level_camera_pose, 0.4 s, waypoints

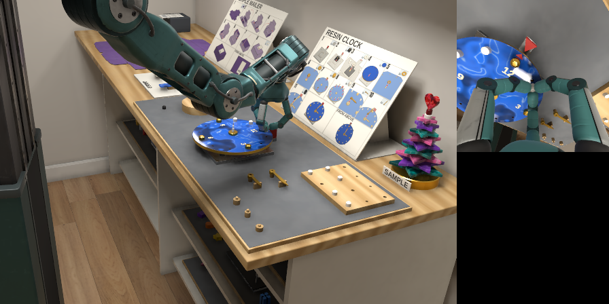R 126 557 1256, 0 100 0, 56 0 -83, 7, tips 0 -12 135, 10 6 136, -10 6 136. Base. Camera 1467, 2 45 89, 100 -4 0
R531639564500600500556500417007t500500500i500500500m500500500 B500500500

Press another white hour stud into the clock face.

R531640564499600500556501417000t500510493i486492489m514492488
